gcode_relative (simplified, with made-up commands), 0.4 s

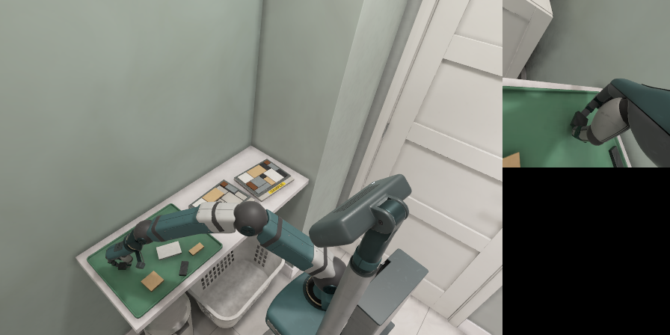R 588 480 43, 9 -6 -99, 64 77 1, 12, tips 15 28 125, 15 66 126, 6 44 67. Base. Camera -173 604 1109, 55 -52 -65, -64 -76 7

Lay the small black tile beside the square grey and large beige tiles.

G91 G1 X11.6 Y-91.0 Z18.4 A2.0 B-1.2 C-6.7 S0.0
